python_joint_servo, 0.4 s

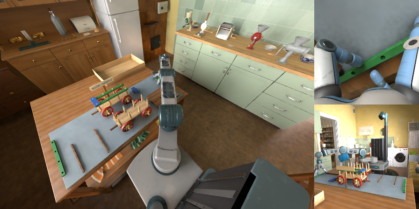R joints 47 -8 72 32 -1 76 37, 598 -465 785, 0 0 -100, 26 -96 0, 30, tips 0 -24 128, 126 0 136, 0 25 127, -124 0 138. Torso joints 525. Base. Camera -4 115 1490, 47 -40 -79, -65 -76 0
arm.servo_j([0.817, -0.131, 1.261, 0.562, -0.019, 1.321, 0.637])
arm.gripper.move(0.030)
arm.move_thumb(0.000, -0.024, 0.128)
arm.move_index(0.126, 0.000, 0.136)
arm.move_middle(0.000, 0.025, 0.127)
arm.move_ring(-0.124, 0.000, 0.138)
torso.move(0.525)
base.move(0.000, 0.000, 0.000)

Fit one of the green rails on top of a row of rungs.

arm.servo_j([0.809, -0.126, 1.284, 0.542, -0.003, 1.322, 0.626])
arm.gripper.move(0.020)
arm.move_thumb(0.000, -0.019, 0.128)
arm.move_index(0.124, 0.000, 0.138)
arm.move_middle(0.000, 0.020, 0.127)
arm.move_ring(-0.124, 0.000, 0.137)
